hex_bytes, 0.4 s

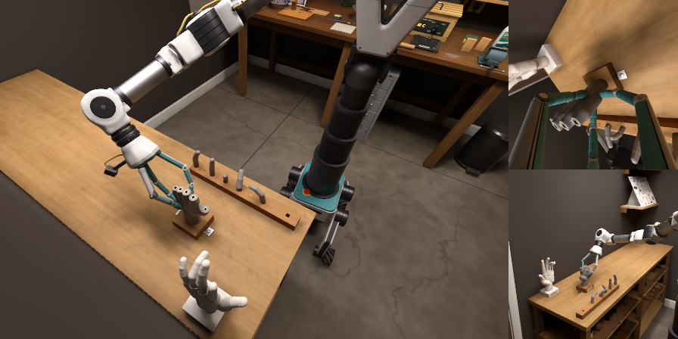R -179 559 357, 52 79 -32, 11 32 94, 28, tips 0 -19 198, 16 11 198, -19 11 199. Base. Camera 653, 3 76 65, 100 -3 0

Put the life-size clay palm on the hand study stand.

8058047F6800800800C1480D6BC8449A289F86B60B9228C1800800800
